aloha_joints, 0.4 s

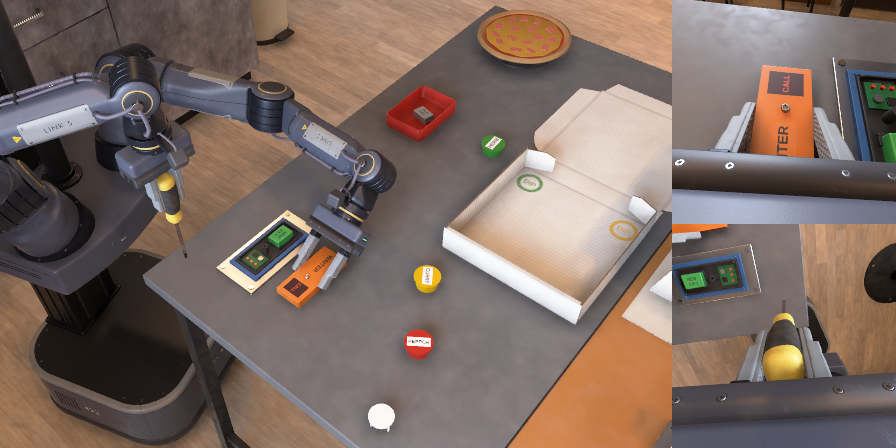R joints 27 22 65 85 -36 98 -120, 421 -173 238, 0 0 -100, -38 -93 0, 29. L joints 5 92 86 30 129 -87 -82, 622 -79 16, -26 -77 -58, -95 32 1, 55. Torso joints 412. Camera 1039 -834 1085, -29 61 -74, 92 39 -4
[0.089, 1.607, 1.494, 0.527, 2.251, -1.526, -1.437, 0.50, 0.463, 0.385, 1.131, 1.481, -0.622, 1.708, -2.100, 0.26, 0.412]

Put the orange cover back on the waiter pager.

[0.118, 1.555, 1.509, 0.621, 2.264, -1.525, -1.360, 0.41, 0.463, 0.384, 1.132, 1.480, -0.622, 1.709, -2.099, 0.00, 0.412]
